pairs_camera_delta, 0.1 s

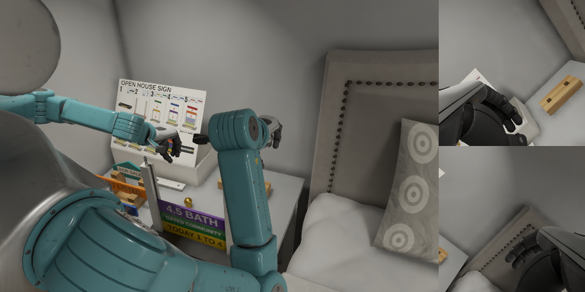R 105 16 745, 22 63 75, 47 -74 48, 49, tips 15 15 124, 24 78 125, 7 78 126. L -145 32 1032, 13 73 67, -44 65 -63, 12, tips 15 -33 124, 23 -61 125, 7 -60 125. Base. Camera 1613, -6 -83 -55

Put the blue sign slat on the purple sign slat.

R: position x=+0 y=+0 z=+0 grip=+1 index index_x=+0 index_y=+0 index_z=+0 middle middle_x=+0 middle_y=+0 middle_z=+0 | L: position x=-24 y=-17 z=+50 rotation rx=-0.7 ry=-0.5 rz=-0.1 grip=+1 thumb thumb_x=+0 thumb_y=+0 thumb_z=+0 index index_x=+0 index_y=+0 index_z=+0 middle middle_x=+0 middle_y=+0 middle_z=+0 | base forward=+0 left=+0 turn_left=+0.0
